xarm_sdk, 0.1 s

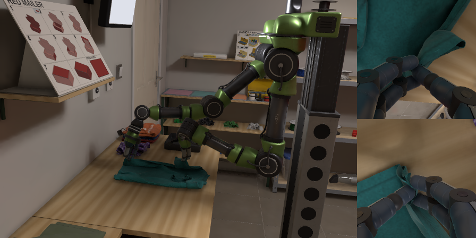R 721 -8 53, 16 -25 -96, -25 -95 20, 0, tips 0 -10 144, 12 1 146, -12 2 145. L 444 22 95, 0 -37 -93, 42 -84 34, 0, tips 0 3 145, 12 -7 147, -12 0 146. Base. Camera 254 1455 678, 15 -95 -27, -98 -17 4
right.set_servo_cartesian([721.3, -8.4, 52.7, 168.2, -12.5, -12.5])
right.set_gripper_position(0)
right.move_thumb(0.0, -10.0, 144.0)
right.move_index(11.5, 1.5, 146.3)
right.move_middle(-11.5, 1.6, 145.1)
left.set_servo_cartesian([443.7, 21.7, 95.3, 160.0, 8.7, 23.0])
left.set_gripper_position(0)
left.move_thumb(0.0, 3.2, 145.0)
left.move_index(11.5, -6.6, 147.3)
left.move_middle(-11.5, 0.3, 145.6)
base.move(0.0, 0.0, 0.0)

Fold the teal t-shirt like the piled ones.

right.set_servo_cartesian([721.7, 1.2, 48.0, 163.6, -14.9, -12.9])
right.move_thumb(0.0, 9.8, 133.8)
right.move_index(11.5, -15.7, 136.8)
right.move_middle(-11.5, -12.4, 137.4)
left.set_servo_cartesian([443.2, 50.8, 80.0, 156.7, 10.5, 22.5])
left.move_thumb(0.0, -18.8, 131.8)
left.move_index(11.5, 12.8, 138.0)
left.move_middle(-11.5, 15.1, 137.3)
base.move(0.0, -0.2, 0.0)
